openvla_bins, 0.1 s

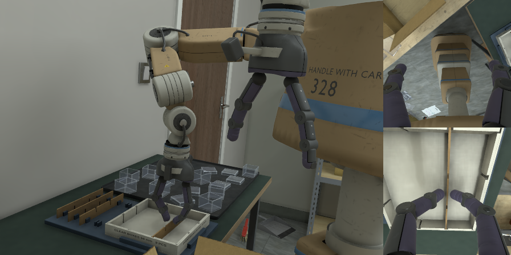R -48 212 855, -8 98 18, 90 15 -40, 8, tips 0 -12 146, 0 12 146. L 105 22 504, -7 98 19, -53 -20 82, 126, tips 0 75 146, 0 -74 147. Base. Camera 422, 8 -98 -19

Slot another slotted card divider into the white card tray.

122 120 130 128 128 128 29 128 128 128 128 128 128 128 128 128 128 128 128 255 128 128 128 128 128 128 128 128 128
